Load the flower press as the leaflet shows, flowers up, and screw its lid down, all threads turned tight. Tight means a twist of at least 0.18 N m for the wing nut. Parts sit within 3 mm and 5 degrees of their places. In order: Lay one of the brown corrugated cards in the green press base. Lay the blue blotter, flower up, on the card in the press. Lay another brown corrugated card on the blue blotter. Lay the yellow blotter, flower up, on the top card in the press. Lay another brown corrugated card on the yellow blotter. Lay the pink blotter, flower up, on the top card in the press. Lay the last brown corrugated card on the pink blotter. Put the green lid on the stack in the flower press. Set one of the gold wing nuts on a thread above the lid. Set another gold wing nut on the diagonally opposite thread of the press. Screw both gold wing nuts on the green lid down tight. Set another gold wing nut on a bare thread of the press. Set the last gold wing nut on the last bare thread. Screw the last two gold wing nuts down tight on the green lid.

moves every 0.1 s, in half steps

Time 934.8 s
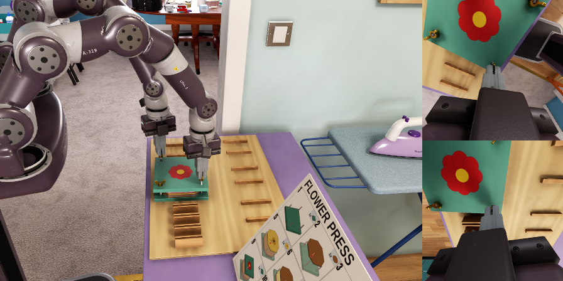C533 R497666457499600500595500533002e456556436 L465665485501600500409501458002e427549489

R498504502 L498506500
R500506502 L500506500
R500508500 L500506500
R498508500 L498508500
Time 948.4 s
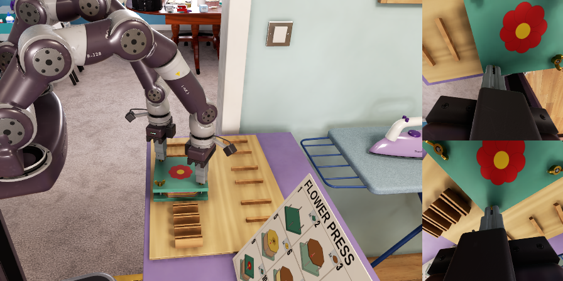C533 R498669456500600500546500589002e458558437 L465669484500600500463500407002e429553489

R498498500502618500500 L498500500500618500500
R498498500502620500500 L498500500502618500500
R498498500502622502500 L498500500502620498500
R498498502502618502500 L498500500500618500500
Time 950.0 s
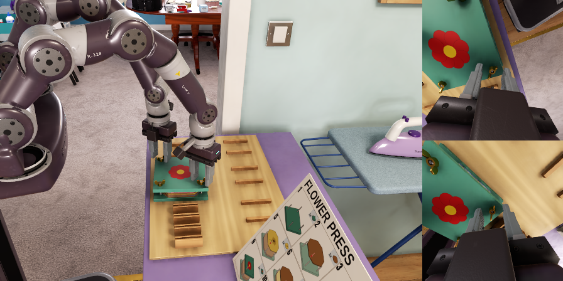C533 R498670456500600500591500459038e458558437 L465670484500600500405500532038e429553489

R498498500498380500500 L498498500500380500500
R498498500498380498500 L498498500500380500500
R496498500500382498500 L498498500500382500500
R496498500500380500500 L498498500498380500500
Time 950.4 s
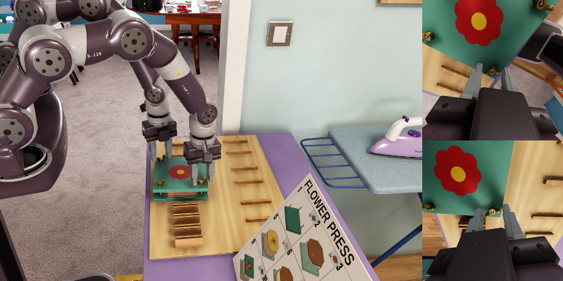C533 R498669456500600500589500545038e458558437 L465669484500600501416500447038e429553488

R498498500500380500500 L498498500498380500500
R498498500500380500500 L498498500500380500500
R498498500498380498500 L498498500500380500500
R498498500500398498462 L498498500498398500462
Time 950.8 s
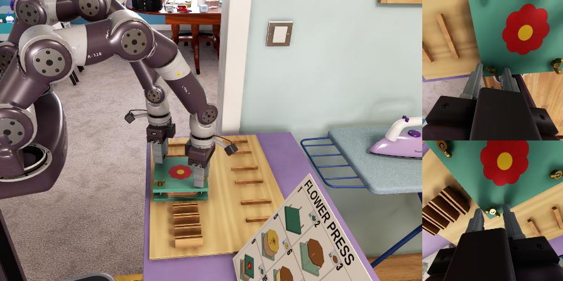C533 R498669456500600500519500598038e458558437 L465669484500600501490501400038e429553488

R498498500500482500500 L498498500500482500500
R498498500500570500500 L498498500500570500500
R498498500500612500500 L498500500500612500500
R498498500502620500500 L498500500500620500500
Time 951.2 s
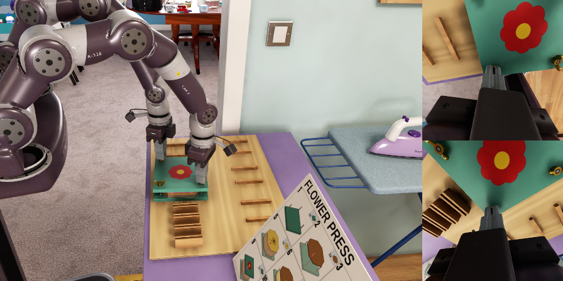C533 R498669456500600500545500589002e458558437 L465669484499600500463500407002e429553489

R498498500502620500500 L498500500502620498500
R498498500500620500500 L498500500502620498500
R498498500500620502500 L498500500500620500500
R498498500502620500500 L498500500500618500500
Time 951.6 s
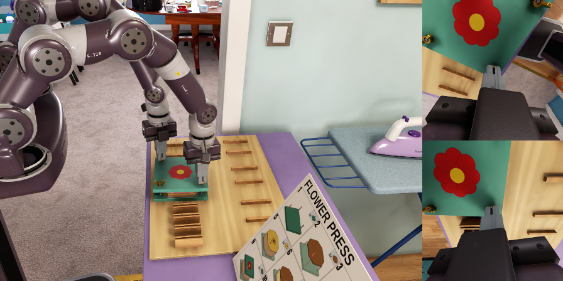C533 R498670456500600500598500520002e458558437 L465669484500600500404500471002e429553489

R498498500502620500500 L498500500502620500500
R500498500502620500500 L498500500502620498500
R500498500502620500500 L498500500502620498500
R500498500502604500536 L498500500502604500536
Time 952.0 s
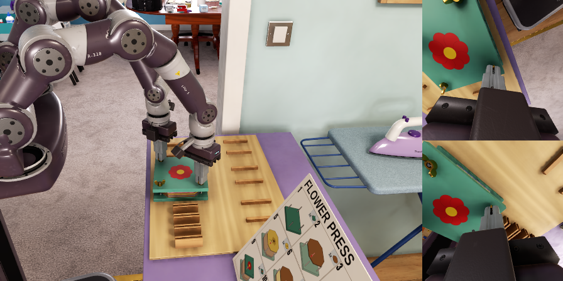C533 R498670456500600499576500435002e458558437 L465669484500600499418501557002e428553489

R500498500502520500500 L498500500502520500500
R498500500500430500500 L500498500500432498500
R496500500500388498500 L498498500500388500500
R496498500500380498500 L498498500500380500500
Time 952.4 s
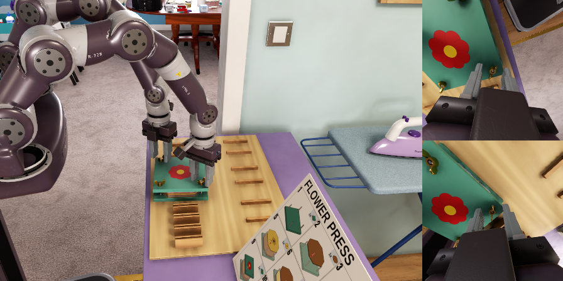C533 R498670456500600500591500459038e458558437 L465670484500600500405500532038e429553489

R498498500500382500500 L498498500500380500500
R498498500500382500500 L498498500500382500500
R498498500498382498500 L498498500500382500500
R498498500498380498500 L498498500498380500500
